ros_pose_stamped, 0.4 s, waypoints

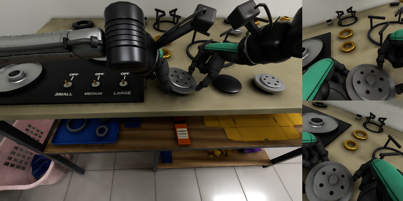R 525 -134 31, -4 38 -92, 99 11 0, 29, tips 11 17 124, 14 78 125, 6 43 73, -10 40 65, -21 39 58. L 518 -53 28, 5 -39 -92, -99 -11 0, 28, tips 12 -17 124, 15 -77 126, 6 -43 72, -10 -41 64, -21 -39 58. Base. Camera 241 -2 283, 63 -2 -77, -2 -100 1
right_pose: {position: {x: 0.5254, y: -0.1340, z: 0.0307}, orientation: {x: -0.653, y: -0.731, z: -0.130, w: 0.147}}
right_gripper: {position: 0.0285}
right_thumb: {thumb_x: 0.0112, thumb_y: 0.0170, thumb_z: 0.1244}
right_index: {index_x: 0.0142, index_y: 0.0776, index_z: 0.1253}
right_middle: {middle_x: 0.0059, middle_y: 0.0434, middle_z: 0.0730}
right_ring: {ring_x: -0.0096, ring_y: 0.0403, ring_z: 0.0649}
right_little: {little_x: -0.0214, little_y: 0.0392, little_z: 0.0584}
left_pose: {position: {x: 0.5177, y: -0.0530, z: 0.0278}, orientation: {x: 0.731, y: -0.652, z: 0.149, w: 0.132}}
left_gripper: {position: 0.0282}
left_thumb: {thumb_x: 0.0116, thumb_y: -0.0169, thumb_z: 0.1242}
left_index: {index_x: 0.0145, index_y: -0.0769, index_z: 0.1257}
left_middle: {middle_x: 0.0063, middle_y: -0.0433, middle_z: 0.0725}
left_ring: {ring_x: -0.0096, ring_y: -0.0407, ring_z: 0.0643}
left_little: {little_x: -0.0208, little_y: -0.0391, little_z: 0.0584}
base: {forward: 0.0000, left: 0.0000, turn_left: 0.000}

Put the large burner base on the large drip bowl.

right_pose: {position: {x: 0.5382, y: -0.1162, z: 0.0996}, orientation: {x: -0.654, y: -0.730, z: -0.132, w: 0.147}}
right_gripper: {position: 0.0134}
right_thumb: {thumb_x: 0.0157, thumb_y: 0.0195, thumb_z: 0.1244}
right_index: {index_x: 0.0154, index_y: 0.0739, index_z: 0.1249}
right_middle: {middle_x: 0.0059, middle_y: 0.0434, middle_z: 0.0731}
right_ring: {ring_x: -0.0098, ring_y: 0.0407, ring_z: 0.0652}
right_little: {little_x: -0.0212, little_y: 0.0392, little_z: 0.0583}
left_pose: {position: {x: 0.5316, y: -0.0396, z: 0.0975}, orientation: {x: 0.729, y: -0.655, z: 0.148, w: 0.132}}
left_gripper: {position: 0.0141}
left_thumb: {thumb_x: 0.0158, thumb_y: -0.0197, thumb_z: 0.1243}
left_index: {index_x: 0.0152, index_y: -0.0734, index_z: 0.1257}
left_middle: {middle_x: 0.0062, middle_y: -0.0433, middle_z: 0.0724}
left_ring: {ring_x: -0.0096, ring_y: -0.0408, ring_z: 0.0642}
left_little: {little_x: -0.0214, little_y: -0.0390, little_z: 0.0589}
base: {forward: 0.0001, left: 0.0000, turn_left: 0.000}
